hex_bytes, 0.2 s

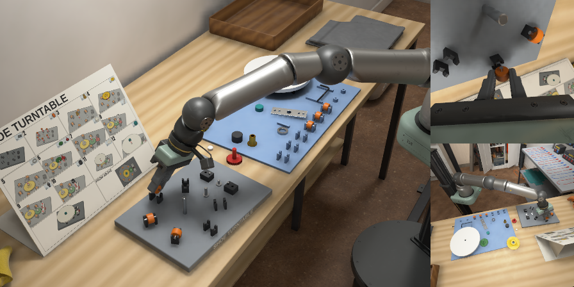R -155 938 1053, -49 86 -14, -49 -40 -77, 22. Base. Camera 1003, -1 61 79, 100 1 0

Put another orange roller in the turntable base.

80580A8227F97F7802FFF800800800
